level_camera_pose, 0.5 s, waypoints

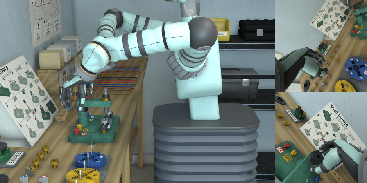R -225 458 1728, 0 100 0, -100 0 -2, 54, tips 13 6 104, 20 73 106, 6 72 105. L -195 398 1321, 0 100 0, 92 0 -40, 19, tips 13 -24 105, 20 -55 105, 5 -55 105. Base. Camera 617, 0 26 97, 100 1 0
R444615682500600500400500498054t500500500i500500500m500500500 L451600580500600500592500460019t500500500i500500500m500500500 B500500500

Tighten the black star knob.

R444615682500600500400500498055i500501500 Lt500501500
